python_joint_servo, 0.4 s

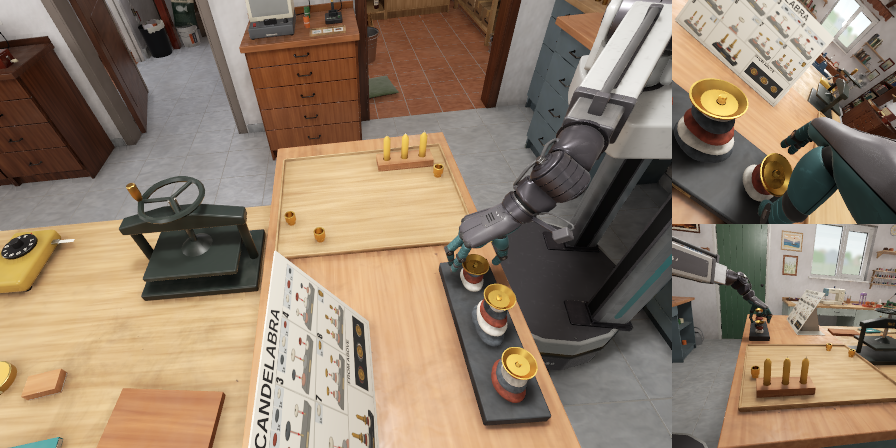R joints -59 79 43 -32 -57 60, 422 479 901, 1 0 -100, 98 20 1, 74, tips 15 3 122, 24 92 122, 6 92 123, -8 32 78, -18 32 70. Torso joints 697. Base. Camera 580 977 1532, 17 -67 -72, -98 -15 -9
arm.servo_j([-1.027, 1.387, 0.043, -0.561, -0.989, 1.049])
arm.gripper.move(0.074)
arm.move_thumb(0.015, 0.003, 0.122)
arm.move_index(0.024, 0.092, 0.122)
arm.move_middle(0.006, 0.092, 0.123)
arm.move_ring(-0.008, 0.032, 0.078)
arm.move_little(-0.018, 0.032, 0.070)
torso.move(0.697)
base.move(0.000, 0.000, 0.000)

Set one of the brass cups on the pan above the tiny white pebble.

arm.servo_j([-1.012, 1.430, 0.040, -0.541, -1.018, 1.007])
arm.move_thumb(0.015, 0.002, 0.122)
arm.move_index(0.024, 0.091, 0.123)
arm.move_ring(-0.008, 0.031, 0.077)
arm.move_little(-0.017, 0.033, 0.071)
